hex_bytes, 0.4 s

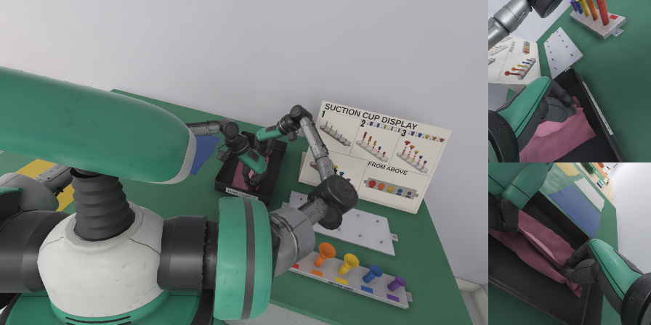R 138 590 714, 0 100 0, -98 0 20, 0, tips 18 38 126, 22 52 126, 4 45 125, -13 47 122, -28 49 109. L 93 590 546, 0 100 0, -96 0 28, 0, tips 13 -36 125, 20 -50 125, 4 -49 127, -12 -47 122, -28 -49 109. Base. Camera 619, 8 67 74, 99 -11 0

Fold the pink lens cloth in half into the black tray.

7FB8037EE7C77FA800FEE8008008008008008008008008008008008008008008007F97FE7EA7E37FF800FFF800800800800800800800800800800800800800800800800800800
